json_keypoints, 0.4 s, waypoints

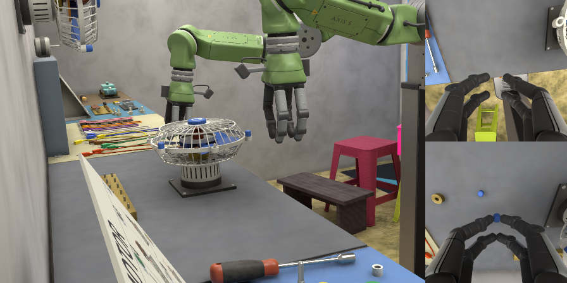R 531 -311 82, 18 0 -98, 0 100 0, 10, tips 18 -11 146, 18 14 146, -18 7 144, -18 -7 144. L 431 150 159, 0 0 -100, -15 -99 0, 22, tips 19 19 146, 18 -19 147, -18 -19 146, -18 18 147. Base. Camera 836 970 355, -30 -93 -22, -95 32 -7
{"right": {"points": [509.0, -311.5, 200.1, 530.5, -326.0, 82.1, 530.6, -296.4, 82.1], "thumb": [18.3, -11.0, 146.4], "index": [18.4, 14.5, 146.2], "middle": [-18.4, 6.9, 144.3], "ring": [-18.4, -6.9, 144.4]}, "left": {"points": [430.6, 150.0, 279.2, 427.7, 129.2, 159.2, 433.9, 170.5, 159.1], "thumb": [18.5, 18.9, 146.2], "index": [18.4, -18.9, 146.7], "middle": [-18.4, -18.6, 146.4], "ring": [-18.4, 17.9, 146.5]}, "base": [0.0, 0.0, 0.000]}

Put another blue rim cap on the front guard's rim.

{"right": {"points": [542.6, -268.3, 278.9, 561.1, -281.8, 160.6, 564.6, -262.1, 160.7], "thumb": [18.3, -6.4, 144.4], "index": [18.4, 6.8, 143.5], "middle": [-18.4, 5.0, 143.6], "ring": [-18.4, -5.7, 143.8]}, "left": {"points": [430.7, 150.1, 279.1, 427.8, 129.5, 159.2, 433.9, 170.3, 159.1], "index": [18.4, -18.8, 146.7], "middle": [-18.4, -18.7, 146.3], "ring": [-18.4, 18.2, 146.6]}, "base": [0.1, 0.0, 0.000]}
